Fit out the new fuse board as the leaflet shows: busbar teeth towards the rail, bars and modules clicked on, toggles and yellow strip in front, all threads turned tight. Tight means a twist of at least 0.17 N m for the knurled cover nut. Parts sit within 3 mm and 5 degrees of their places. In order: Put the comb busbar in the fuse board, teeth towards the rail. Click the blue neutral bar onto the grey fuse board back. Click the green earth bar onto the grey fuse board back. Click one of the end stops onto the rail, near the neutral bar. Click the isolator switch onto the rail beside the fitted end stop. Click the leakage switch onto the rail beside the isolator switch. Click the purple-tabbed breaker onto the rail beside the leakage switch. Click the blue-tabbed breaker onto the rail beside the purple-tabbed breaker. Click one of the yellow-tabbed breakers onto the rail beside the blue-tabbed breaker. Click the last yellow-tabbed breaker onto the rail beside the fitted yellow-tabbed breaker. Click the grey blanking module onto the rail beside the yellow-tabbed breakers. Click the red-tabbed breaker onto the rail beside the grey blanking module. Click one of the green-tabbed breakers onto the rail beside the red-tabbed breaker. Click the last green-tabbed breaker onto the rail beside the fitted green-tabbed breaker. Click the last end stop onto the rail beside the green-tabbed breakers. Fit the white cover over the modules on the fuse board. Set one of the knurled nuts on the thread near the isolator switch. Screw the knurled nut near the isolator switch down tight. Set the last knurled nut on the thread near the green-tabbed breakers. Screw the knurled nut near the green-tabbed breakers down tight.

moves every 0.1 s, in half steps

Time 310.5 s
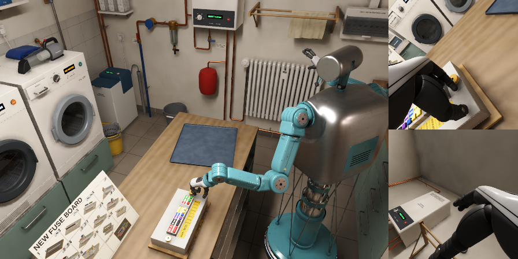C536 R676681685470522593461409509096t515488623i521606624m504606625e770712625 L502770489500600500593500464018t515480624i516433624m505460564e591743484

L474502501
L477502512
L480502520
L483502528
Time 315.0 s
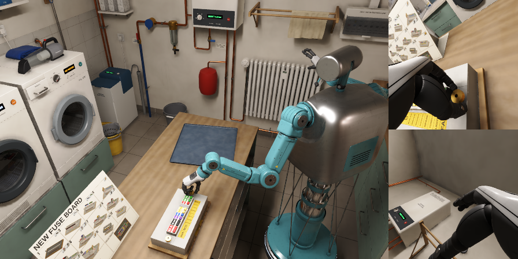C536 R676681685470522593461409509096t515488623i521606624m504606625e770712625 L493771494500600500598500521017t515476624i515432625m507457573e584747497

Li500505500
Lt500497500i500505500
Lt500496500i500505500
Li501505500
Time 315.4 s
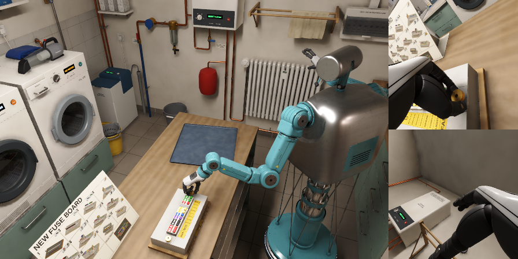C536 R676681685470522593461409509096t515488623i521606624m504606625e770712625 L493771494500600500598500521011t515473624i515437626m507457574e585747497

Lt500501500i501505500
Lt500494499i501507498
Lt501482495i502517493m500500498
L500500500500502500500t503471489i505527487m500500497
L500500500500512500500t503470488i505528487m500500497
L500500500500522500500t504469488i506528487m500500497
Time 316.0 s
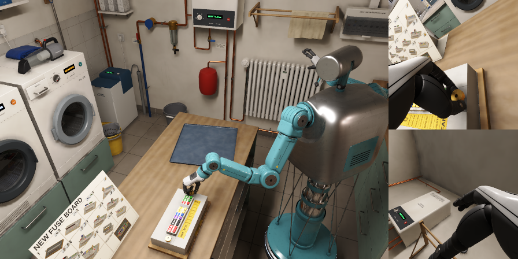C536 R676681685470522593461409509096t515488623i521606624m504606625e770712625 L493771494500600500599500517008t515471624i516440625m507457571e585747496

L500498500500526500500m500500497
L500498500500528500500t503470488m500500497
L500500500500528500500i506529487m500500497
L500500498500528500500
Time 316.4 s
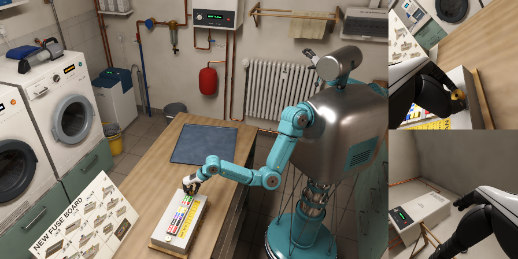C536 R676681685470522593461409509096t515488623i521606624m504606625e770712625 L493771494500600500600500497008t516471624i515439625m507456568e585745492

L498500498500528500500m500500497
L498500498500528500500
L500500498500528500500m500500497
L500500498500526500500
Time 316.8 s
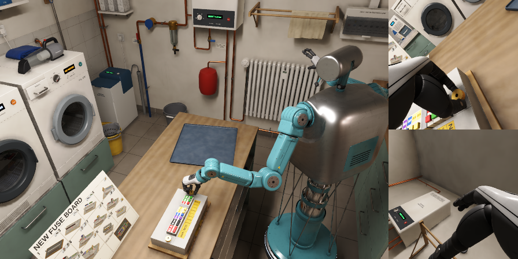C536 R676681685470522593461409509096t515488623i521606624m504606625e770712625 L493771494500600500597500476008t517471624i515439625m507456565e585743487

L498500498500516500500
Li506529486m500499499
hold
hold
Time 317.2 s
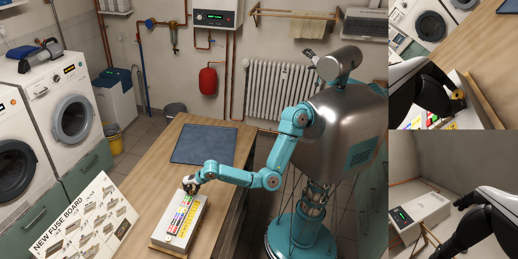C536 R676681685470522593461409509096t515488623i521606624m504606625e770712625 L493771494500600500595500469008t517471624i515440625m507455563e584742486

L500500498500512500500
L500500498500526500500
L500500498500530500500e485486492
L500500498500530498500
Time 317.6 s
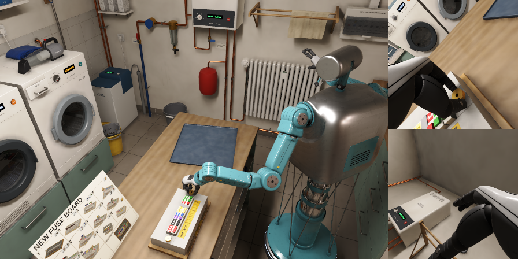C536 R676681685470522593461409509096t515488623i521606624m504606625e770712625 L493771494500600500588500453008t517471624i515439625m507455563e582740485

L500500498500532498500
L500500498500530500500
L500500498500518500500
Lt500471488
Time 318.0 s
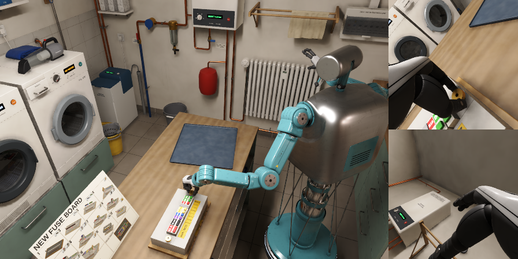C536 R676681685470522593461409509096t515488623i521606624m504606625e770712625 L493771494500600500579500438008t517471624i515439625m507455563e580737483

hold
hold
L500500498498512500500
L500500498498526500500
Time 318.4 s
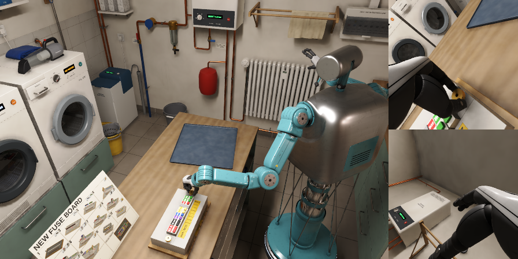C536 R676681685470522593461409509096t515488623i521606624m504606625e770712625 L493771494500600500575500434008t517471624i515439625m507455563e579736483

L500500498500532500500
L500500498500530500500
L500500498500530500500
L500500498498530498500
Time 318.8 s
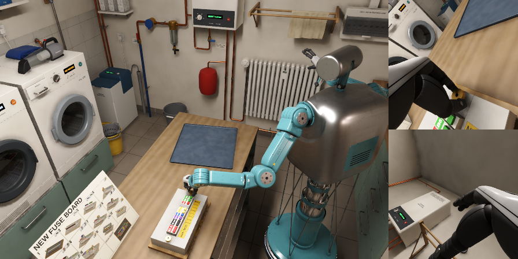C536 R676681685470522593461409509096t515488623i521606624m504606625e770712625 L493771494499600501558501418008t517470624i515439625m507455563e575732481

L500500498498520498500
hold
L500500498500500500500
Lt499471489
Lt498478492i504523490
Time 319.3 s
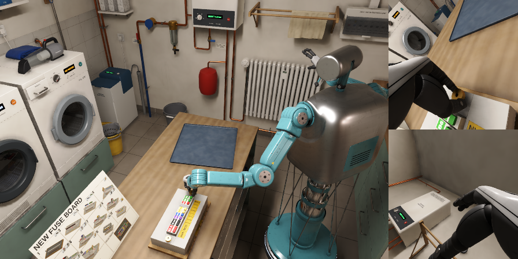C536 R676681685470522593461409509096t515488623i521606624m504606625e770712625 L493771494500600500553501415008t517471624i515439625m507455563e572730481

Lt499492498i501508498
Lt501500500i500499500
Lt501501500i500499500
Lt500502500i500499500
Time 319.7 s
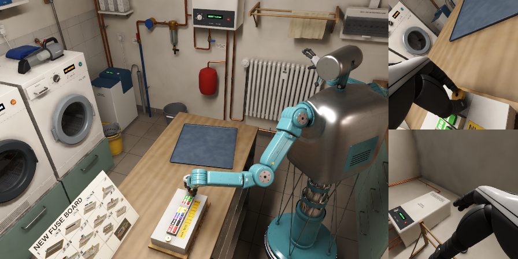C536 R676681685470522593461409509096t515488623i521606624m504606625e770712625 L493771494500600500553500415011t518472624i515436626m507455563e572730481

Lt500502500i500499500
Lt499506500i500494500m500500502
Lt499508500i500489499m500501505
Lt498506500i500488499m500501504
L500500500i500493499m499501507
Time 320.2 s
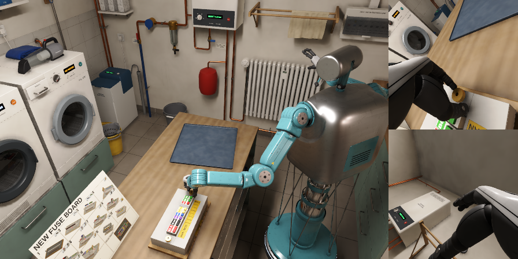C536 R676681685470522593461409509096t515488623i521606624m504606625e770712625 L493771494500600500553500415023t517479624i515427625m507456567e572730481

Li500499500m499500506
Li500502500m500500506
hold
hold
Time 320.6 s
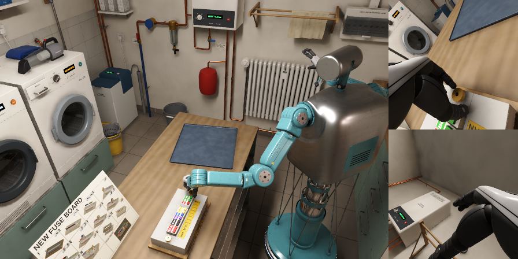C536 R676681685470522593461409509096t515488623i521606624m504606625e770712625 L493771494500600500553500415024t515480624i515426625m507457574e572730481

hold
hold
L500500498
hold
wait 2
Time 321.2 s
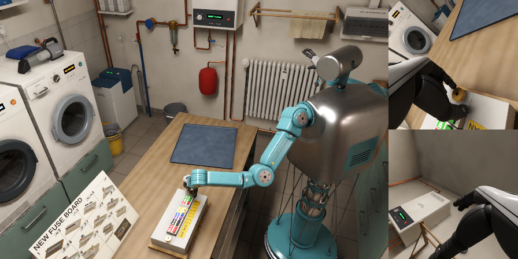C536 R676681685470522593461409509096t515488623i521606624m504606625e770712625 L493771494500600500553500415024t516480624i515426625m507457574e572730481

L500502502500466500500
L500502502498432500500
L502500500500420500500
L502500500500418500500e543546527
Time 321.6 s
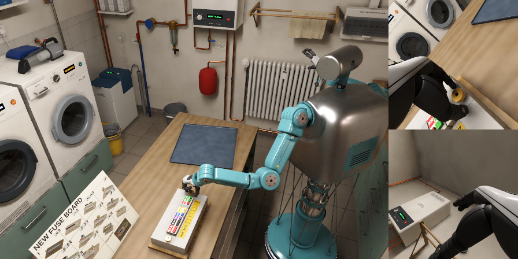C536 R676681685470522593461409509096t515488623i521606624m504606625e770712625 L493771494500600499586499448024t515480624i515426625m507457574e580737482

L500500500500418500500
L498500502500418500500
L500500502500418502500
L500500500500424502500
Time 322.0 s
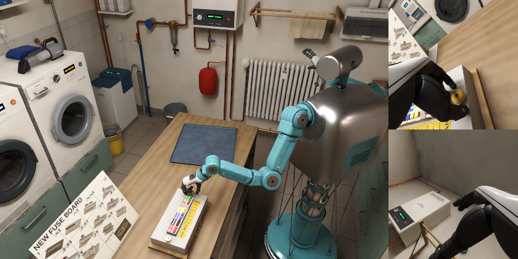C536 R676681685470522593461409509096t515488623i521606624m504606625e770712625 L493771494500600500600500506024t515480624i515426625m507457574e585745491

L500500500500452500500
L500500500500482500500
hold
hold
Lt500498500i500501500
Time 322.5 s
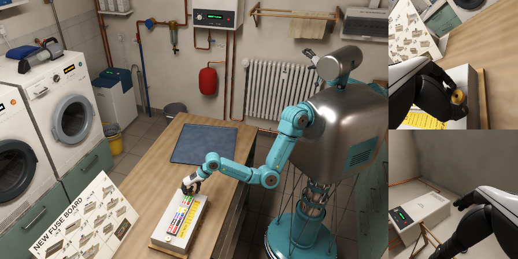C536 R676681685470522593461409509096t515488623i521606624m504606625e770712625 L493771494500600500598500521024t515480624i515426625m507457574e585747496

Lt500496500i500503500
Lt500496500
Lt500496500i500503500
Lt500496500i500503500
Li500503500
Lt500496500i500503500
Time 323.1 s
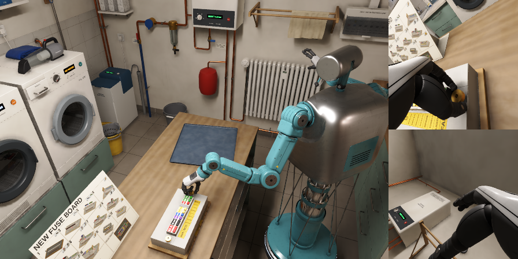C536 R676681685470522593461409509096t515488623i521606624m504606625e770712625 L493771494500600500598500521016t515475624i515431625m507457574e585747495

Lt500501500i500503500
Li500503500
Li500503501
Li500503500
L500498498500502498500i500504500
L500498498500512498500i500505500
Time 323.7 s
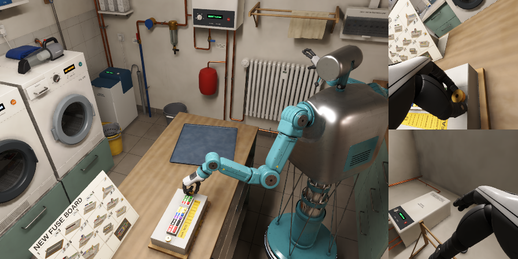C536 R676681685470522593461409509096t515488623i521606624m504606625e770712625 L493770494501600500598499519014t515476624i516436625m507457574e585747495

L500500500500522500500
L502502500500526500500t500495499i500504499
L502502500500528500500t501485497i502513495m500500497
L500500500500528500500t502478493i504521491
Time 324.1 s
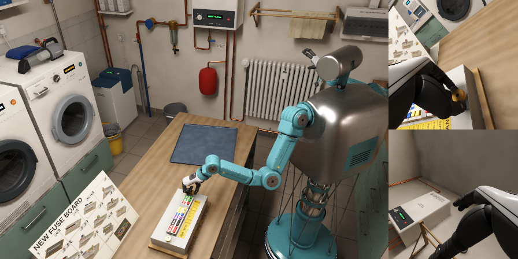C536 R676681685470522593461409509096t515488623i521606624m504606625e770712625 L493771494500600500600500500010t516472624i515438625m507456573e585745491

L500500500500528500500t502474491i505526488m500500497
L500500500500528500500t502473490i505528487m500500497
L500500502500528500500m500500497
L502498502500528500500t503472489i505528487m500500497
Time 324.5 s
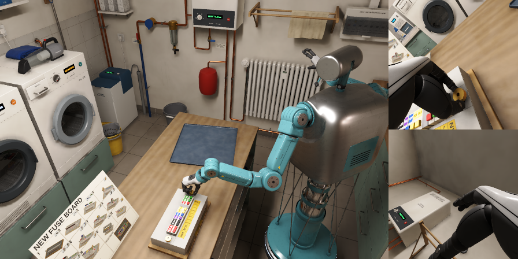C536 R676681685470522593461409509096t515488623i521606624m504606625e770712625 L493771493500600499598500479007t513470623i517440625m507456569e585742487

L502498502502526500500t505473490m500500497
L502498502502516500500
Lm500500497
hold
Lt507474490m500500497
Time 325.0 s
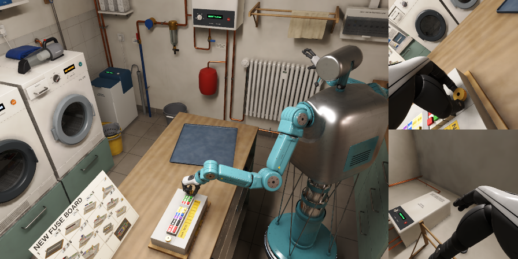C536 R676681685470522593461409509096t515488623i521606624m504606625e770712625 L493771493500600500595500469006t513469623i516440625m507456565e584741485

L502500504500504498500
L502500504500514498500
L502500504500524500500m500499499
L504500504500530500500
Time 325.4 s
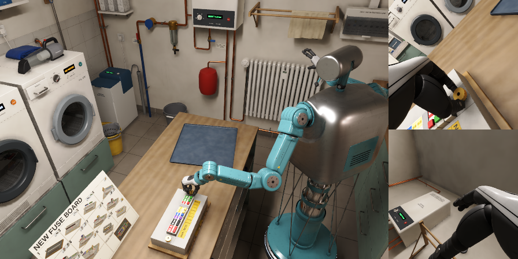C536 R676681685470522593461409509096t515488623i521606624m504606625e770712625 L493771493500600499592500461006t515469623i516440625m507456563e583739484

L504500504500532500500
L504500504500532498500
L504500504500530498500
L504500502500518498500
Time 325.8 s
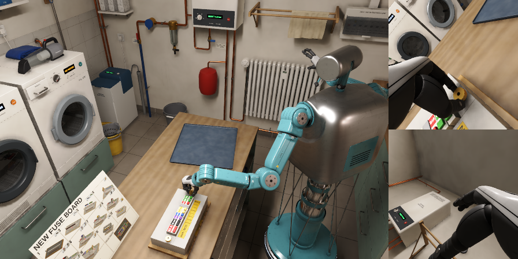C536 R676681685470522593461409509096t515488623i521606624m504606625e770712625 L493771493500600499580500441007t515469623i516440625m507455563e580736481

hold
hold
L506500503500514500500
L506500503500526500500
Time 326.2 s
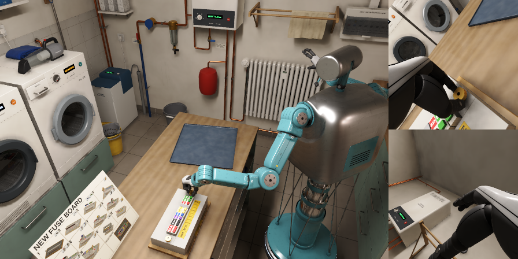C536 R676681685470522593461409509096t515488623i521606624m504606625e770712625 L493771493500600499576500436007t515469623i516440625m507455563e579735481

L504500502500530498500
L506500503500532498500
L506500503500532498500
L506500503500530498500
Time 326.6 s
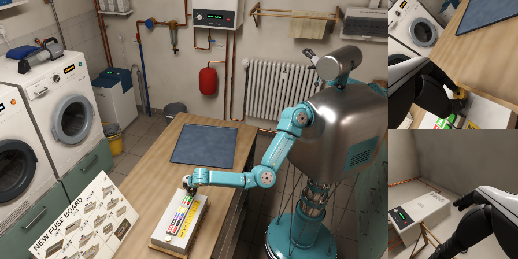C536 R676681685470522593460409509096t515488623i521606624m504606625e770712625 L492770494500600500560500420007t515469623i516440625m507455563e574730480

L506500501500518498500
Lt506474489
hold
hold
L502498500500500500500
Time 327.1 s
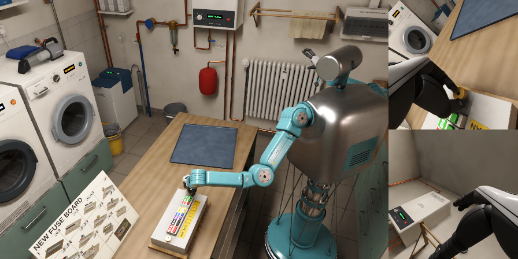C536 R676681685470522593460409509096t515488623i521606624m504606625e770712625 L492770494500600500553500415006t515469623i516439625m507455563e572729480

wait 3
Lt503484495i503517494
Lt500497499i500503499
Lt500501500i500499500
Lt500501500i499499500
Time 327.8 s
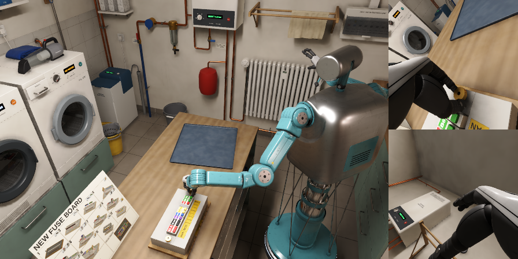C536 R676681685470522593461409509096t515488623i521606624m504606625e770712625 L492770494499600500553500415009t516471624i516437625m507455563e572729480

Lt500501500i500499500
Lt500502500i500499500
Lt500507500i500492500m500500502
Lt500510500i500489499m500500504
Lt500507501i500491500m499500506
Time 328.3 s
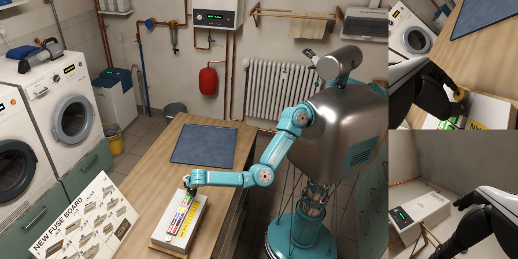C536 R676681685470522593461409509096t515488623i521606624m504606625e770712625 L493770494500600500553500415019t516477624i516430625m507455565e572729480

Li500496500m499500506
Lm499500506
Lm500501505
hold
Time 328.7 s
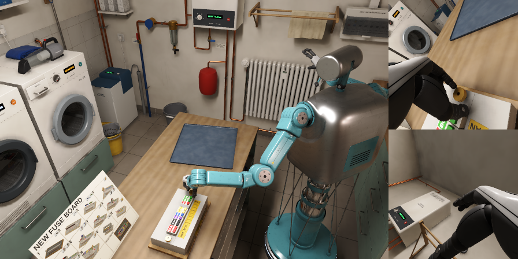C536 R676681685470522593461409509096t515488623i521606624m504606625e770712625 L493770494500600500553500415024t516480625i516426625m506456572e572729480

hold
L504502502500468498500m500500501
L510504503498434498500
L508502501500418500500
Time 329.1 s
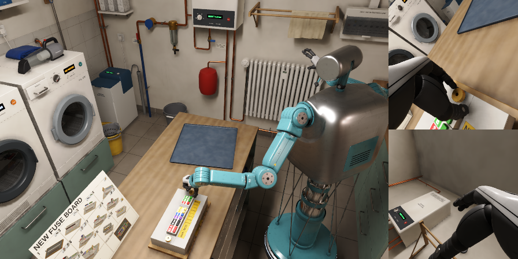C536 R676681685470522593461409509096t515488623i521606624m504606625e770712625 L493771494501600499572499430024t516480625i516426625m506457574e578733480

L504502500500418500500i499501500
L500502500500418500500e533542532
L498500500500418500500
L500500500500418500500
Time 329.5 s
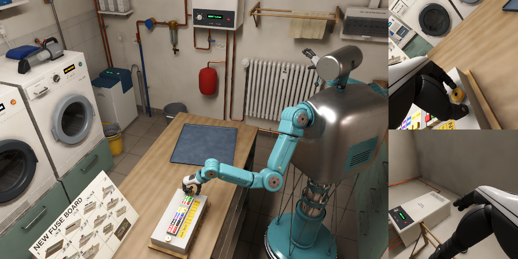C536 R676681685470522593461409509096t515488623i521606624m504606625e770712625 L494771494501600500599499484023t516480625i515427625m506456574e585742486

L500500500498424500500
L500500500498452500500
L500500500500482500500
hold
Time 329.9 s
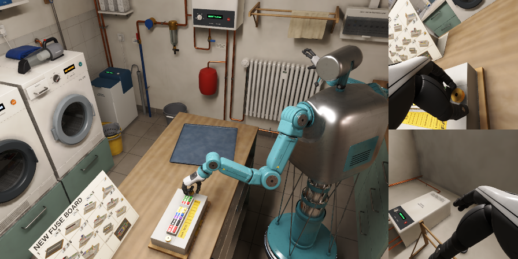C536 R676681685470522593461409509096t515488623i521606624m504606625e770712625 L494771494501600500598499521023t516480625i515427625m506456574e585746493

hold
L496500500498500502500t499497500i500503500
L494500499t499494500i500505500
hold
